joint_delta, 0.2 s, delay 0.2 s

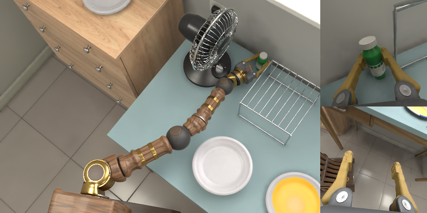R joints 140 43 25 129 31 -11 66, 401 -96 23, 23 78 -58, 96 -28 -1, 100. L joints 92 30 -67 39 -6 20 -107, 583 834 67, 67 72 -14, 73 -68 0, 34. Torso joints 144. Camera 488 36 1611, -18 32 -93, 98 18 -12

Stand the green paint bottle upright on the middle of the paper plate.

L576393475747481627493490
